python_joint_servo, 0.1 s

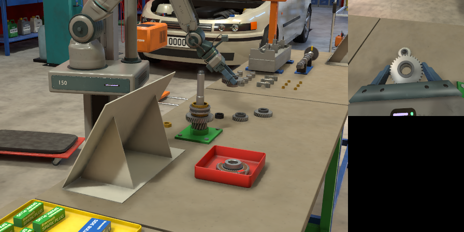R joints -85 38 10 119 8 -22 -12, 23 594 952, -6 70 -71, 100 7 -1, 86. Torso joints 592. Base. Camera 2010 659 1420, -94 -14 -30, -16 99 1
arm.servo_j([-1.486, 0.672, 0.168, 2.070, 0.135, -0.378, -0.205])
arm.gripper.move(0.086)
torso.move(0.592)
base.move(0.000, 0.000, 0.000)

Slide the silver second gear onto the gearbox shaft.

arm.servo_j([-1.409, 0.564, 0.167, 2.131, 0.124, -0.331, -0.185])
arm.gripper.move(0.073)
